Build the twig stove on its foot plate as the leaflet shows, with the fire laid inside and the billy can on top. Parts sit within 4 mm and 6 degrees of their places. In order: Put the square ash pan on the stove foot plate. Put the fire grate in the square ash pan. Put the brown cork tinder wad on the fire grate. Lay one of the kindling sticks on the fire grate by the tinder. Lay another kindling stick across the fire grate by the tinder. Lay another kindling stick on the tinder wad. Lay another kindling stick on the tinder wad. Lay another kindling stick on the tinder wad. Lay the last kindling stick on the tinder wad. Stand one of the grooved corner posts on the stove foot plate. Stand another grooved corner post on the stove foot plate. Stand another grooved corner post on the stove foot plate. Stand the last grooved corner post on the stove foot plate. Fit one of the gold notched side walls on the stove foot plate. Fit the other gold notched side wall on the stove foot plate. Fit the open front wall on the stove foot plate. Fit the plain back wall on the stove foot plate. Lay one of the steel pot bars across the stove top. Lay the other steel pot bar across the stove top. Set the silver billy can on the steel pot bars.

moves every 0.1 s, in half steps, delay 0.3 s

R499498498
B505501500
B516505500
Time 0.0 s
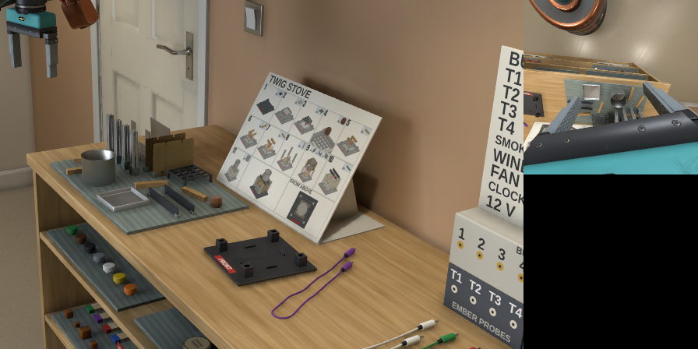C521 R385615699500600500422500562110

B531510500
B544515500
B551517500
B551517500
B544514500
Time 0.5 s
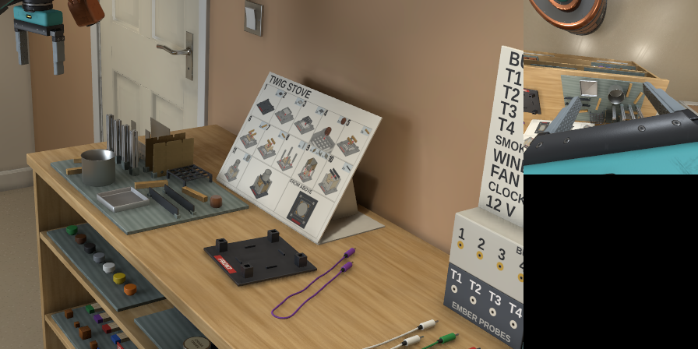C521 R388615708500600500422500562110

R498494492 B533510500
B517505500
hold
hold
hold
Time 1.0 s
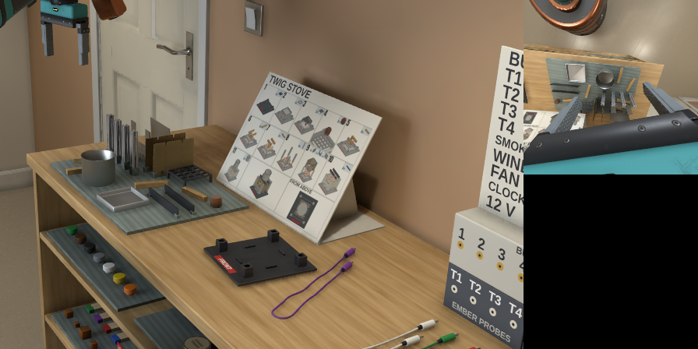C521 R396615730500600499422500562110

hold
hold
hold
R504500493
R511504489500502500500
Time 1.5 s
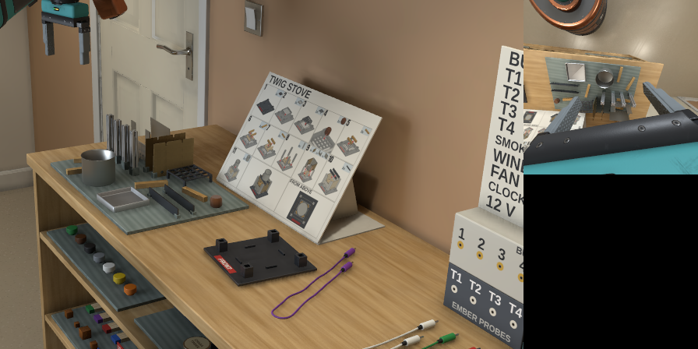C521 R396615730500600500422500562110

R520518482500506500500
R528534474500508500500
R540556466500510500500
R548574458500512500500
R556590454500512500500
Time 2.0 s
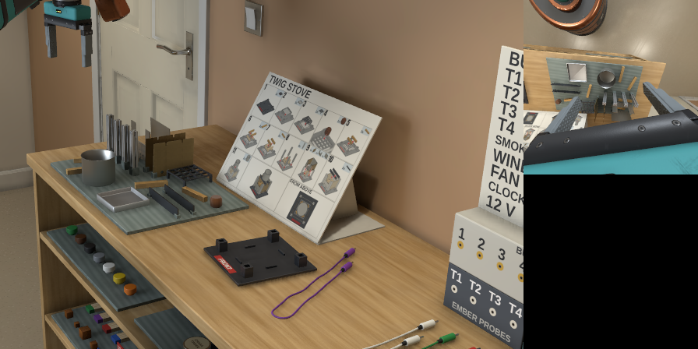C521 R399617728500600500423500564110

R557596449502514499500
R558602449502514499500
R558602449501514498500
R559604451499514498500
R557604451499514498500
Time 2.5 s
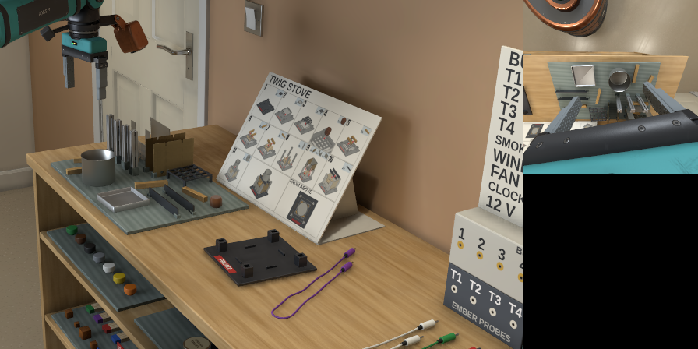C521 R410636719499600500429499571110

R556606454500514500500
R553604452499512498500
R552602455499512498500
R547596460499510498500
R539582467502510499500
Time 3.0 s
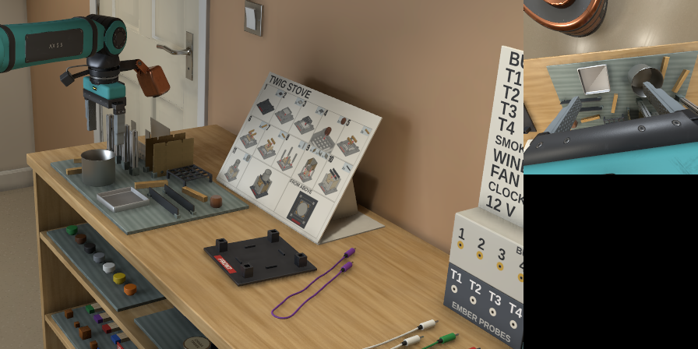C521 R421657710499600500436499577110

R529566476
R518548483
R509534489499502498500
R503518495
hold
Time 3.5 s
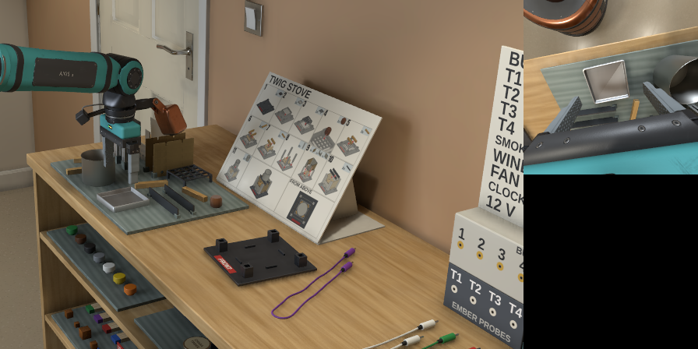C521 R430675703499600500442499581110

R499500498
hold
hold
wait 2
R498496499
hold
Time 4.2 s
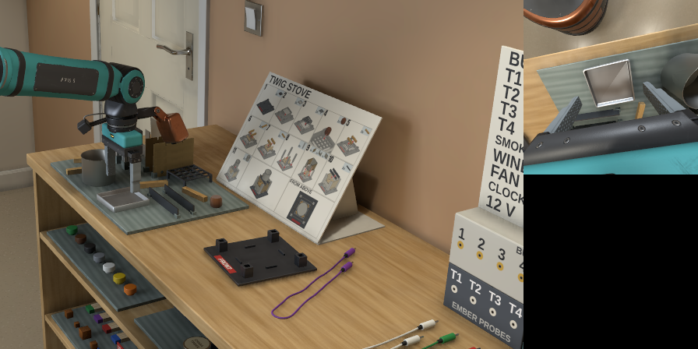C521 R431679702500600500442500582110

hold
R499496498
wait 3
R499510498
R499522498
R499536498
R499542498
R498540499
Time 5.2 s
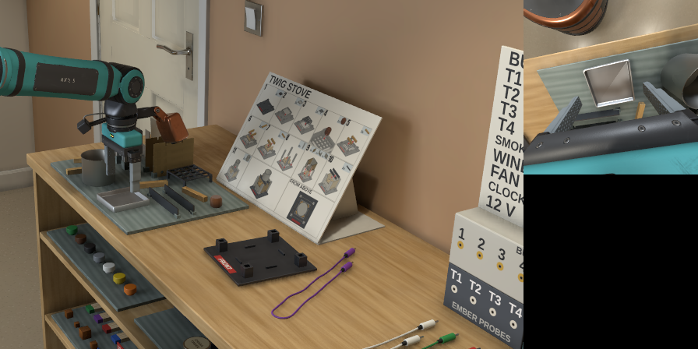C521 R431679702500600500442500582110

R498532501
R498522499
R499516498
R499510498
hold
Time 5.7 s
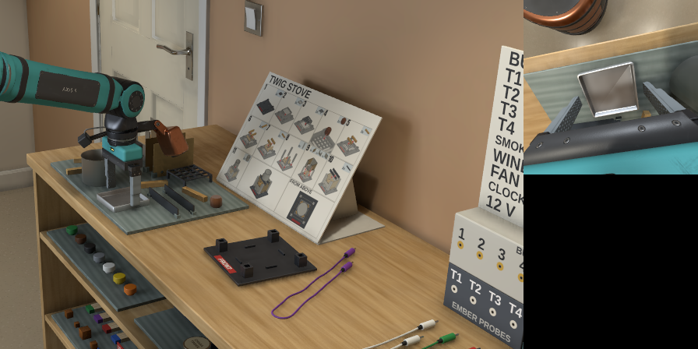C521 R431688702500600500442500582110

hold
hold
R499498498500500500470
hold
hold
hold
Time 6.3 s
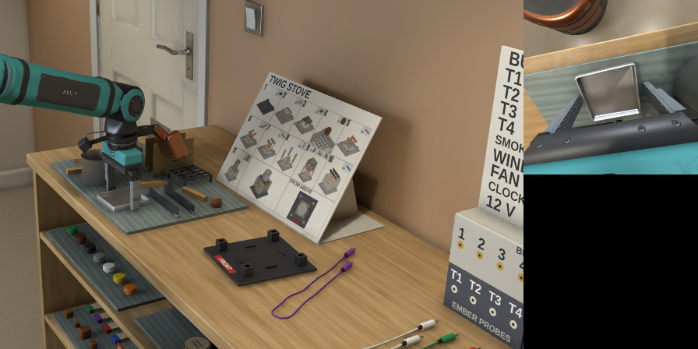C521 R431689702500600500442500582110

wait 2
R499488498
R499480498
R505466495
R513458488500502500500
R532452473
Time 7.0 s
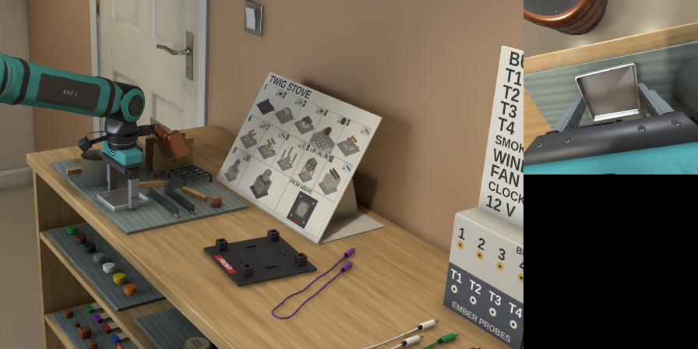C521 R431688702500600500442500582091

R552450455500504500500
R574454438
R589460424500506500500
R598470417499506498500
R601476414499506498500
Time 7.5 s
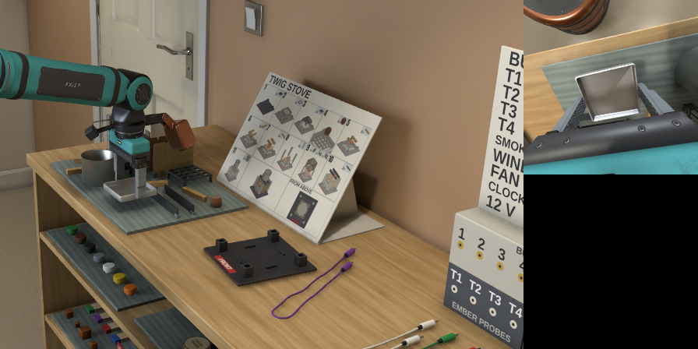C521 R439679696500600500444499583091

R603482414499506498500
R605486413499506498500
R605490413499506498500
R604494411499506498500
R604498411
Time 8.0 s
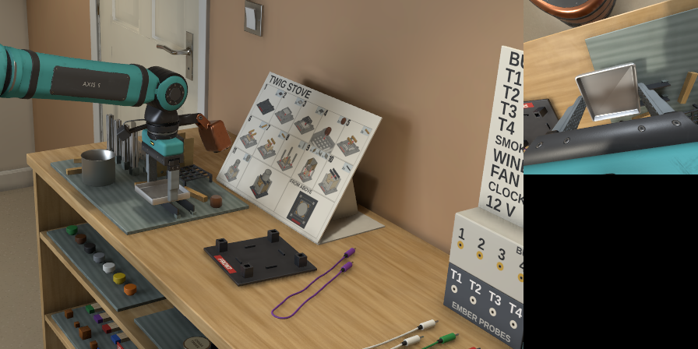C521 R460675679499600501447499585091

R605500413498506499500
R605502413498506499500
R605506413498506499500
R603510414499506498500
R601514414
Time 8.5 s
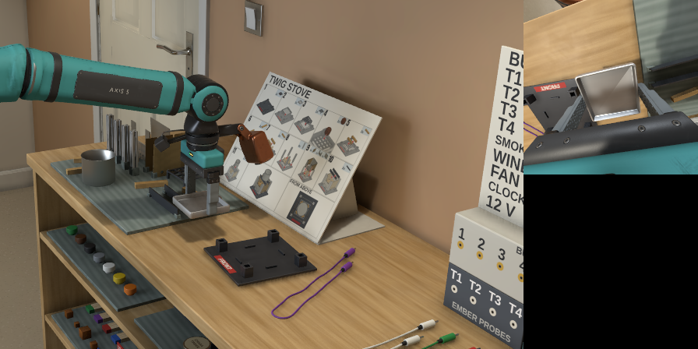C521 R482674661500600501451499587091

R594518420499504498500
R584522429498504499500
R566526445498504499500
R548528458
R527528476499502498500
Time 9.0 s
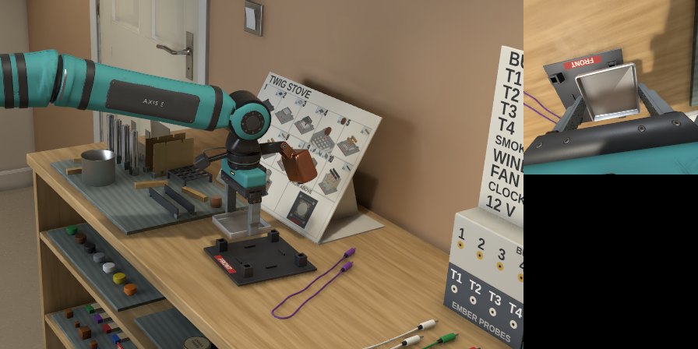C521 R501677645500600501454499589091

R513524486
R503516495
hold
hold
hold
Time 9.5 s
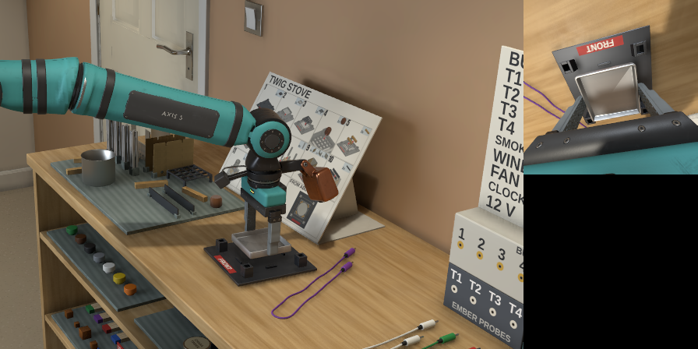C521 R510683638500600501456500590091

hold
hold
hold
R496496501
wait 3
R496504501
R496512501
R496520501498498501500
R498520501
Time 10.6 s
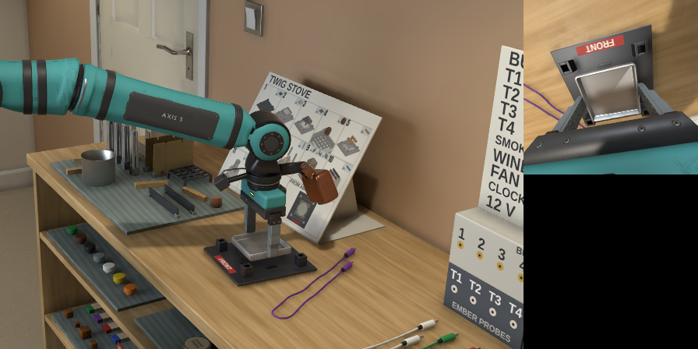C521 R510684638501600501456500590091

R498518501
R498512499
R498506499
hold
hold
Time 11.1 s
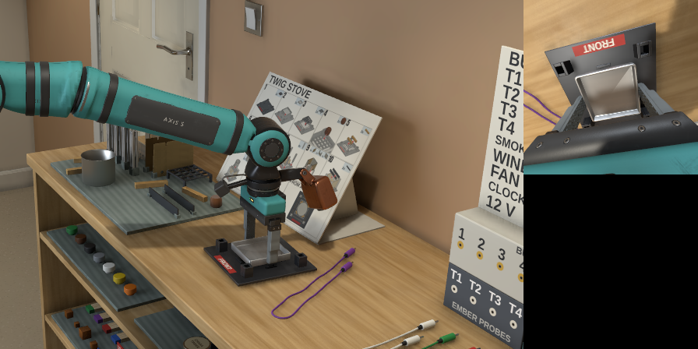C521 R510688639500600500455500589091

hold
R498498501500502500511
hold
hold
hold
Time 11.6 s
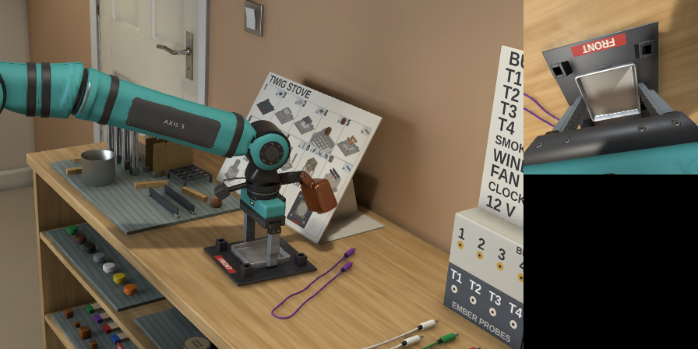C521 R510689638500600500455500589091

R496494499
R496486499
R496474501
R494464508502502499500
R491458519500506500500
R480458541500516500500
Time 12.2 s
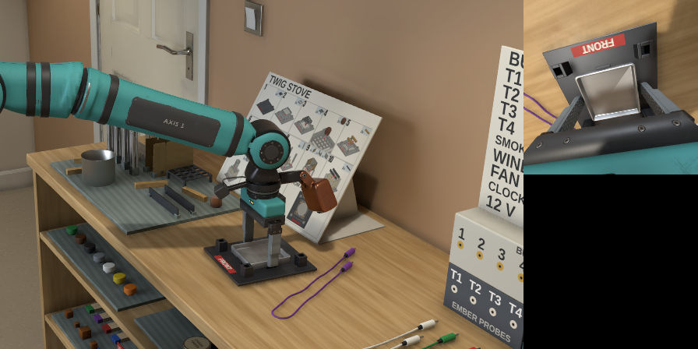C521 R510688639500600500456500590102

R472458564500526500500
R461462585500534500500
R455464601500540500496
R454468610502544499500
R450472613502546499500
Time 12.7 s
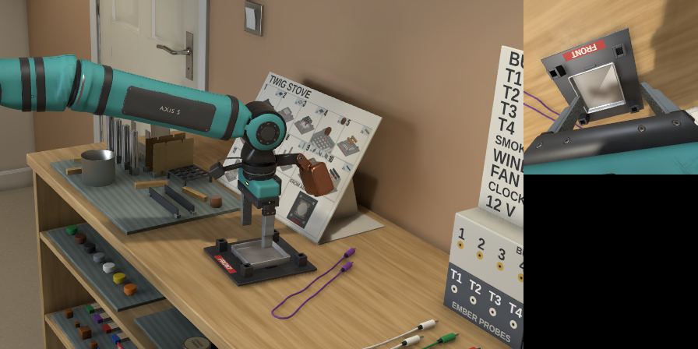C521 R506680648500600500468500595102

R450476613502546499500
R450478613501546502500
R450482613501544502500
R450482613501544502500
R450484613502544499500
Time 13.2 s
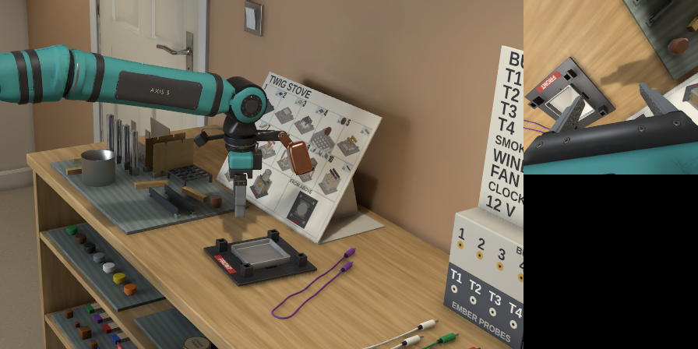C521 R496674671500600500500500600098

R450486613502546499500
R450488613502546499500
R450490613501546502500
R450492613501546502500
R452494613502544499500
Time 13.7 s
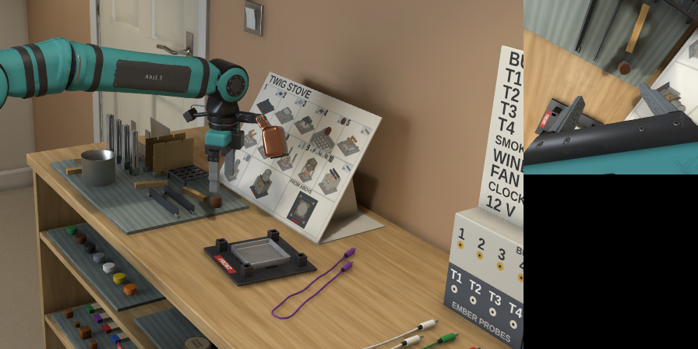C521 R486672695501600500533500594098

R450496613502544499500
R452500611502544499500
R453504606501544502500
R457508599501540502500
R463516583501534502500
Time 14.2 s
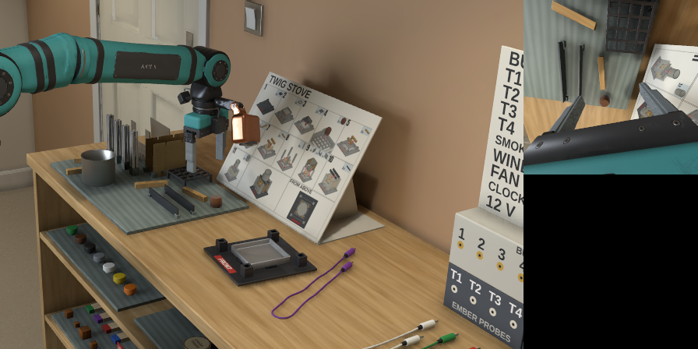C521 R476671719501600500562499578098

R472520566502526501500
R482524540502516499500
R489522522
R495514505
hold
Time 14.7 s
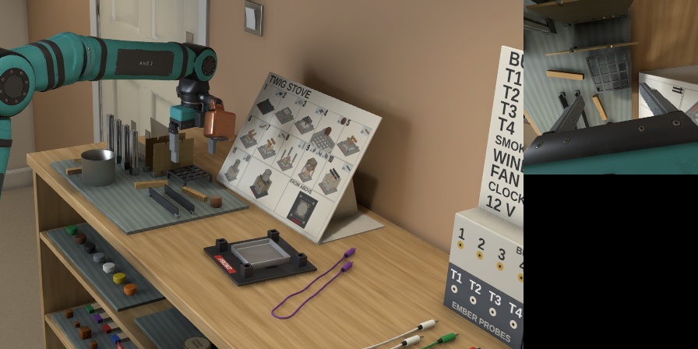C521 R468675736500600500579500561098

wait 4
R499498498
hold
hold
R499510498
R499522496499500502500
R501536496
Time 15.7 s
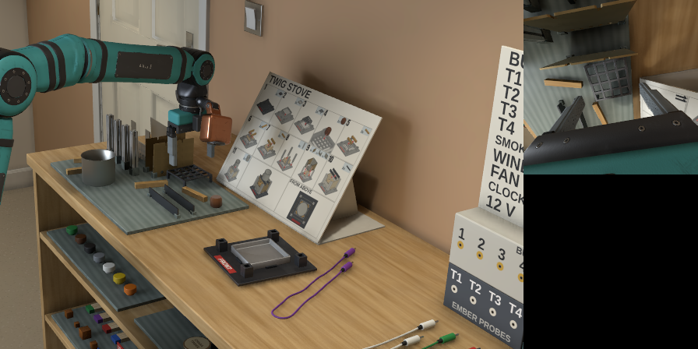C521 R468677737501600500580499561098

R501540498
R499538498
R498532499
R498522499
R499514498
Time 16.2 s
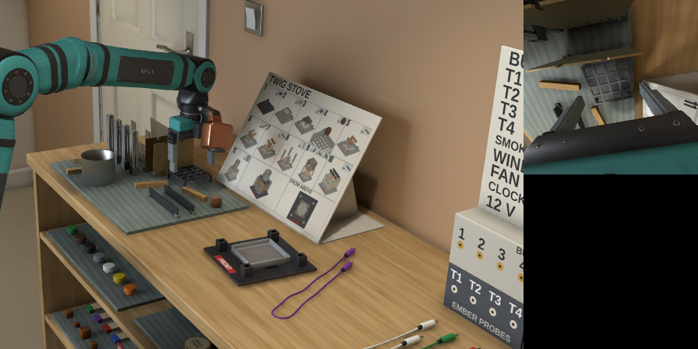C521 R468683737499600500580501561098

R499508498
hold
hold
hold
R500496500500500500472
